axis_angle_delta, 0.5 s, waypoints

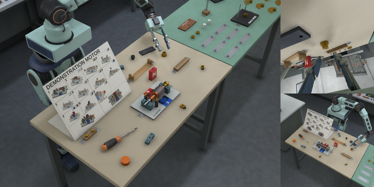R 382 460 64, 77 -42 -49, 48 88 0, 46. Base. Camera 1276 -914 1301, -43 56 -71, 79 61 0

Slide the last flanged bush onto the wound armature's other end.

position: -0.1 0.3 -2.5; rotation: 0.38 0.89 -0.27 0.2
